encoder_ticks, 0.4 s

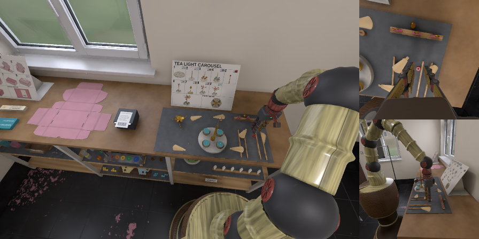R joints 27 17 34 88 0 40 -34, 543 -256 72, 1 0 -100, 12 -99 0, 28. Torso joints 185. Base. Camera 49 190 865, 57 1 -82, 2 -100 0
2351,2239,2440,3048,2051,2506,1666,28,185,0,0,2048

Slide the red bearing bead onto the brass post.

2346,2258,2438,3032,2052,2506,2263,77,185,0,0,2048
